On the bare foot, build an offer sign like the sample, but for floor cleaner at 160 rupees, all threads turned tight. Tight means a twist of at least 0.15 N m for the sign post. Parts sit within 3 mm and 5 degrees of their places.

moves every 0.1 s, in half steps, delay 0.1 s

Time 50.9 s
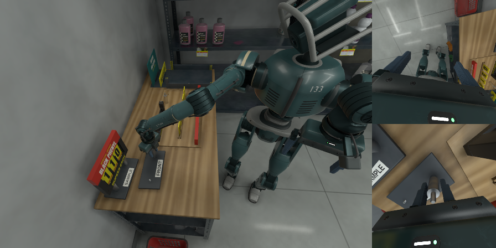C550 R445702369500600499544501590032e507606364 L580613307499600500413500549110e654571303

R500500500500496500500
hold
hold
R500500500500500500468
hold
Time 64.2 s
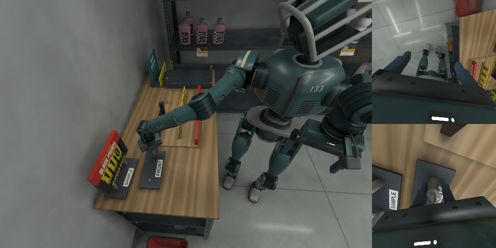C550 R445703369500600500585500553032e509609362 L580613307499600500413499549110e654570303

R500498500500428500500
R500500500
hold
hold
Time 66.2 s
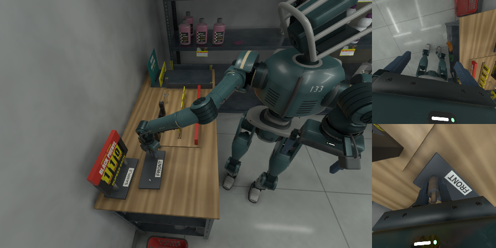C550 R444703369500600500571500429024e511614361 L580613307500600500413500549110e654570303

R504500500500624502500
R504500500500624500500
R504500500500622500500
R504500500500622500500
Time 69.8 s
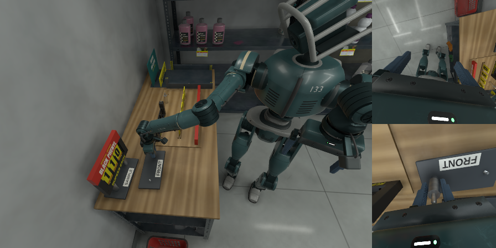C550 R445703369500600500513500401032e512616360 L580613307499600500413500549110e654571303

R500498500500378500500
R500500498500380500500
R500500500500380500500
R500500500500380500500
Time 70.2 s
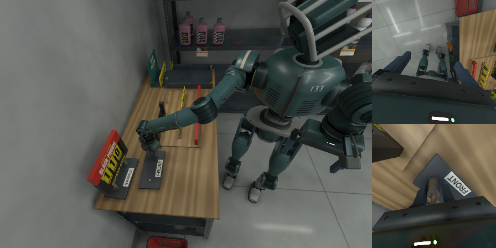C550 R445703370500600500585500448032e511614361 L580613307499600500413500549110e654570303

R500500500500378500500e491484507
R500500500500378500500
R500500500500380500500
R500500500500380500500
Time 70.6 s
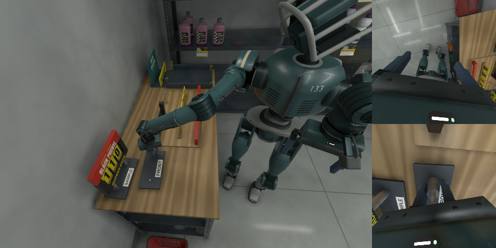C550 R445703369500600499594500533032e509611362 L580613307499600500413500549110e654570303

R500500500500388500500
R500500500500428500500
hold
R500500500500496500500
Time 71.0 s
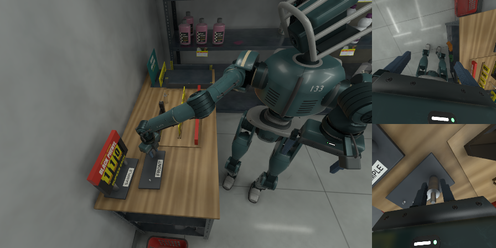C550 R445703369500600499547501588032e508608363 L580613307499600500413500549110e654570303

hold
R500500500500500500468
hold
hold
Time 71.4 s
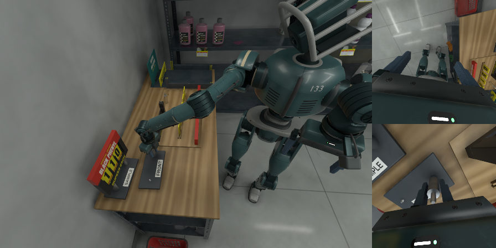C550 R445703369500600499545501589025e508608364 L580613307499600500413500549110e654570303

hold
R502500502500508500500
R502500500500550500500
R502500500500594500500
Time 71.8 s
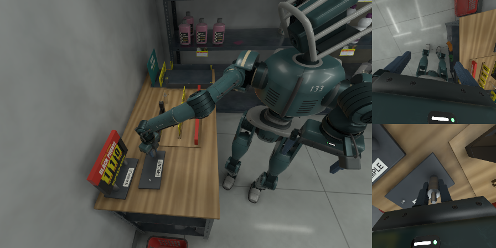C550 R445703369500600499551501586024e508608363 L580613307499600500413500549110e654570303

R502500502500616500500
R502500502500622500500
R502500502500622500500
R502500502500622500500
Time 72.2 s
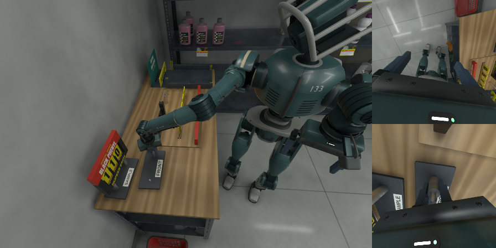C550 R445703369500600500598500520024e509611362 L580613306500600500413500549110e654570303

R502500502500622500500
R502500502500622500500
R504500502500622500500
R504500502500622500500
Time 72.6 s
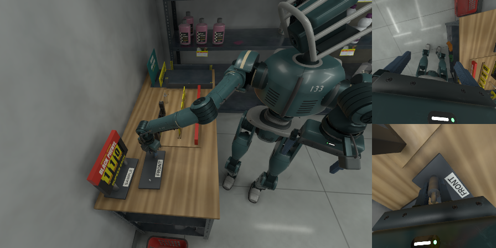C550 R444703369500600500578500437024e511614361 L580613306500600500413500549110e654570303

R504500500500622500500
R504500500500622500500
R504500500500622500500
R504500500500622500500
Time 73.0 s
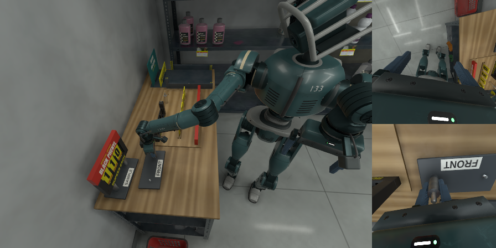C550 R444703369500600500501500400024e512616360 L580613307500600500413500549110e654570303

R504500500500622500500
R504500500500622500500
R504500500500622500500
R504500498500622500500
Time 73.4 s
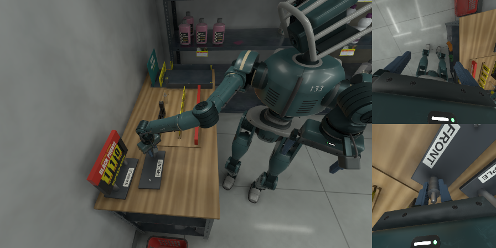C550 R445703370501600500423500436024e512618360 L580613307500600500413500549110e654570303

R504500498500622500500
R504500498500622500500
R502500498500622500500
R502500498500618500500
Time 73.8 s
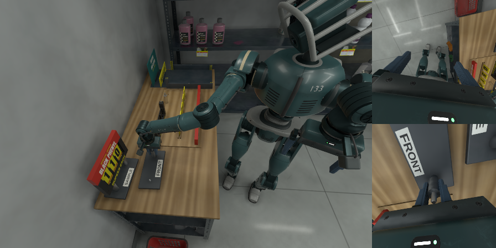C550 R445704370501600500402501519024e513620359 L580613307500600500413500549110e654570303

R500500500500456500500
hold
hold
hold
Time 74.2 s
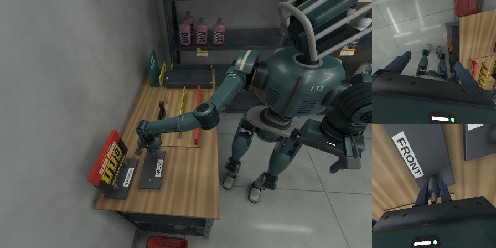C550 R445704369500600500401500512024e513620359 L580613307499600500413500549110e654570303

hold
R500500500500512500500
R500500500500522500500
R500500500500528500500
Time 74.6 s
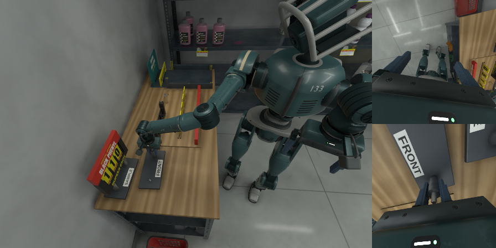C550 R445704369500600500401500515024e513620359 L580613307499600500413500549110e654570303

R500500500500530500500
R500500500500530500500
R500500500500530500500
R500500500500530500500
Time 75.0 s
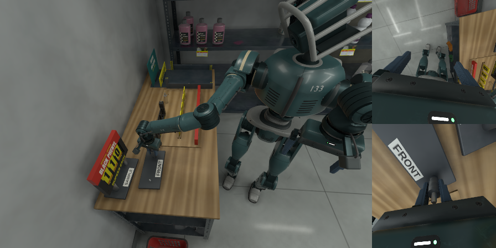C550 R445704369500600500406500535024e513621359 L580613307499600500413500549110e654570303

R500500500500528500500
R500500500500518500500
hold
hold
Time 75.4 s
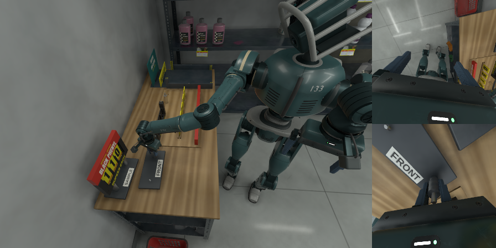C550 R445704369500600500413500548024e513621359 L580613307499600500413500549110e654570303

R500500502500504500516
hold
R500500500500502500500
hold
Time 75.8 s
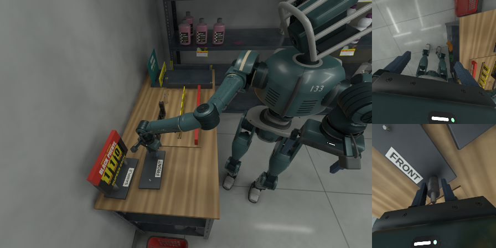C550 R445704370500600500413500550040e513621359 L580613307499600500413500549110e654570303

hold
hold
R500454500
R500408500
R500388500
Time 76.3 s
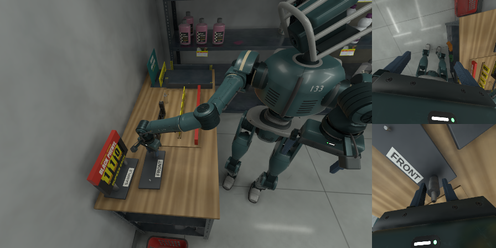C550 R445700370500600500413501550040e514619359 L580613307500600500413500549110e654570303

R503396510500500500503
R504422545500498500500
R506448581500494498504e493454511
R508470601500490498500
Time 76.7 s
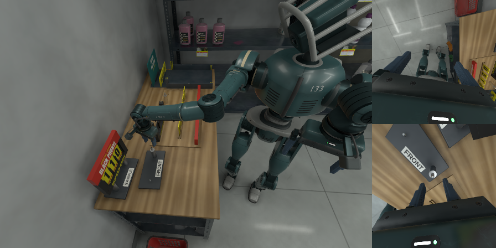C550 R445679373500600499413500549043e516607357 L580613306499600500413499549110e654570303

R508480607502486500503
R508486607502484500500
R510488607500482500503
R509492609500482500500
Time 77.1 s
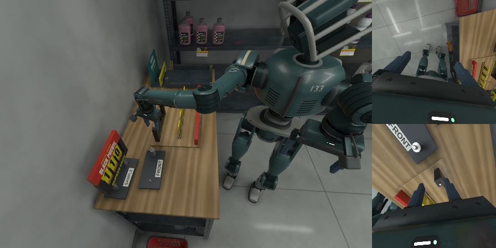C550 R447674395500600500409500541049e511601362 L580613307499600500413499549110e654570303

R509492609502484500503
R509494609502484500500
R509496609502484500500
R509498609502484500500
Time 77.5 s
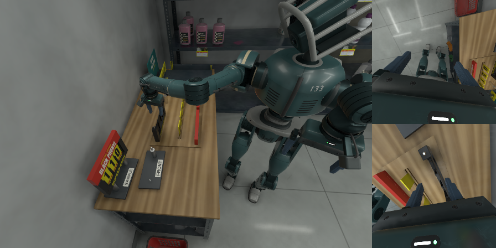C550 R449672419500600500404500529055e503598370 L580613307499600500413499549110e654570303

R510498607502482500500
R508500607500482500500e455492568
R508502607500484500500e457492574
R509504609502486500500
